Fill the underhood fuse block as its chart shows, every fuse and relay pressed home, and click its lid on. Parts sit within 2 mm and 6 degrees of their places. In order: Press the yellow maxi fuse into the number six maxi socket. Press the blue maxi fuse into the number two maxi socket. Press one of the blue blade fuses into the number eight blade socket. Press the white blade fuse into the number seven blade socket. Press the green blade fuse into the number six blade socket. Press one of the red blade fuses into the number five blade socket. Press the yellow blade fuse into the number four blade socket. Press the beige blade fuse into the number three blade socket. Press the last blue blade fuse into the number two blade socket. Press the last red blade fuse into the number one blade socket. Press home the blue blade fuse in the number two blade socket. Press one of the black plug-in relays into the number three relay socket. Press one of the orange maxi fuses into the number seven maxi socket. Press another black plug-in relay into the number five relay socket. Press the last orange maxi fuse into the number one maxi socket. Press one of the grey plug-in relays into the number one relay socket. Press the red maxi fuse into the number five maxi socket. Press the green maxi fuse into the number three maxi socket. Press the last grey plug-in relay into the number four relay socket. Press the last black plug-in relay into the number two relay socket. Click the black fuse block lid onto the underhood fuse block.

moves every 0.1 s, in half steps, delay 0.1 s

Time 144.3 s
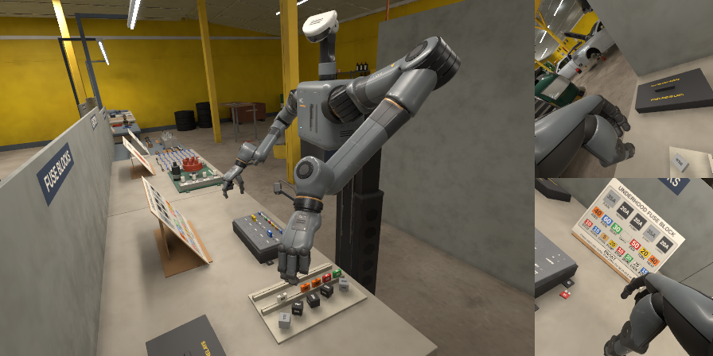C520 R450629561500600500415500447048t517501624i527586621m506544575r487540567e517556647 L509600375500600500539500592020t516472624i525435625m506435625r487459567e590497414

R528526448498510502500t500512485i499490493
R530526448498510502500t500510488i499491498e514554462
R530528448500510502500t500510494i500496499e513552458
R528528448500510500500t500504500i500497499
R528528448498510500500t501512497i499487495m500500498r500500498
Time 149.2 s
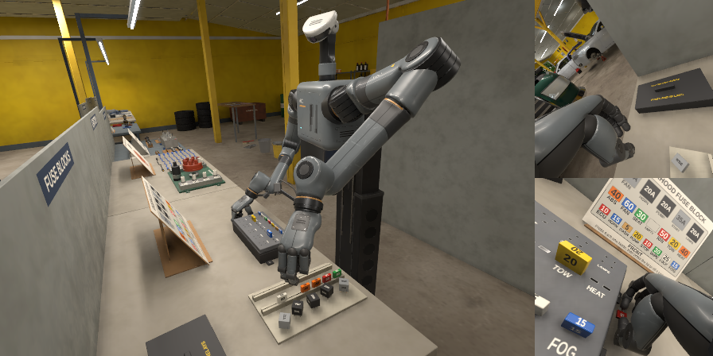C520 R460656535497600498408496462005t517530608i525558610m506544575r487540567e525585621 L509600375500600500539500592020t516472624i525435625m506435625r487459567e590497414

Rt500502499i500497498m500500499r500500499
R500504500t501503498i500497497m500500497r500500497
Ri500496498
Rt501504499m500500497r500500497
Rm500500497r500500497
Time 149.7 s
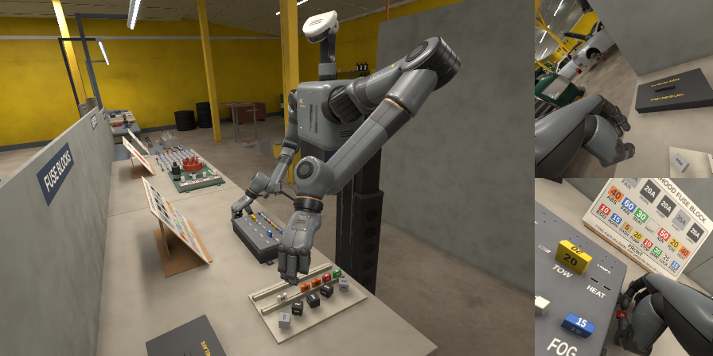C520 R460656535497600498408496462005t517530607i525558609m506544572r487540564e525585621 L509600375500600500539500592020t516472624i525435625m506435625r487459567e590497414

R500504500m500500497r500500497
Rm500500497r500500497
hold
Rm500500497r500501498
hold
R500502502
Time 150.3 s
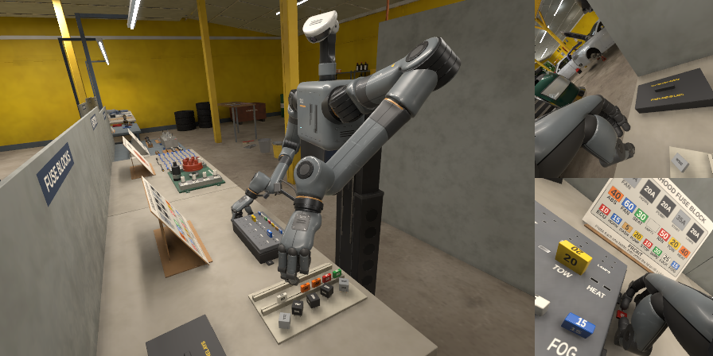C520 R460656535497600498408496462005t517530607i525558609m506544567r487541560e525585621 L510600375500600500539500592020t516472624i525435625m506435625r487459567e590497414

hold
hold
R500498500500502498500
R500492500
R500486500
R500484500
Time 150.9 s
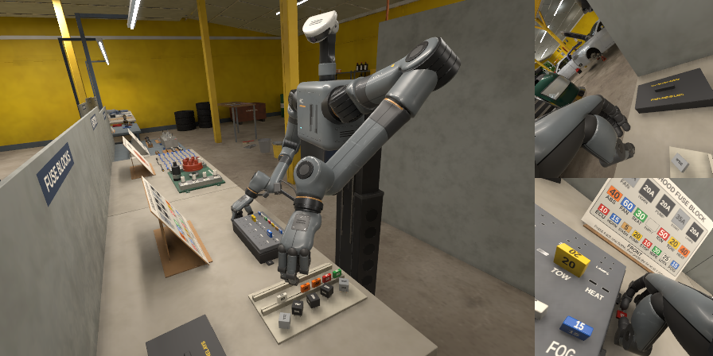C520 R460655535498600498407497463004t517530607i525558609m506544566r487541559e525585621 L509600375500600500539500592020t516472624i525435625m506435625r487459567e590497414

R500482500
R500478500
R500472502
R500470500
R500482500502500500500
